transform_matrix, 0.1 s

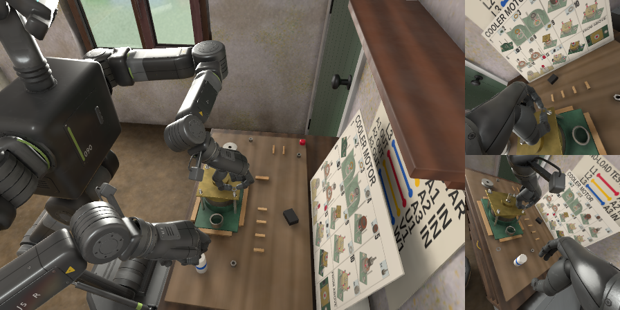R 380 -257 164, -1 0 -100, 82 58 0, 47, tips 15 16 124, 23 78 125, 6 78 125, -10 40 66, -21 39 60. L 456 -37 119, 0 0 -100, -96 -27 0, 2, tips 18 -34 106, 18 -58 108, 7 -44 67, -10 -42 60, -21 -40 54. Base. Camera 546 -530 744, -13 70 -70, 99 15 -3
right matrix: -0.578 0.816 -0.005 0.380 0.816 0.578 0.002 -0.257 0.004 -0.003 -1.000 0.164; gripper: 0.047; thumb: 0.015 0.016 0.124; index: 0.023 0.078 0.125; middle: 0.006 0.078 0.125; ring: -0.010 0.040 0.066; little: -0.021 0.039 0.060
left matrix: 0.268 -0.963 -0.003 0.456 -0.963 -0.268 0.000 -0.037 -0.001 0.003 -1.000 0.119; gripper: 0.002; thumb: 0.018 -0.034 0.106; index: 0.018 -0.058 0.108; middle: 0.007 -0.044 0.067; ring: -0.010 -0.042 0.060; little: -0.021 -0.040 0.054
base: 0.000 0.000 0.000

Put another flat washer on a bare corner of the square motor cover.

right matrix: -0.578 0.816 -0.005 0.380 0.816 0.578 0.001 -0.257 0.004 -0.003 -1.000 0.164; index: 0.024 0.079 0.125; middle: 0.006 0.077 0.125
left matrix: 0.268 -0.963 -0.003 0.456 -0.963 -0.268 0.000 -0.037 -0.001 0.003 -1.000 0.116; gripper: 0.000; thumb: 0.018 -0.036 0.105; index: 0.018 -0.056 0.107
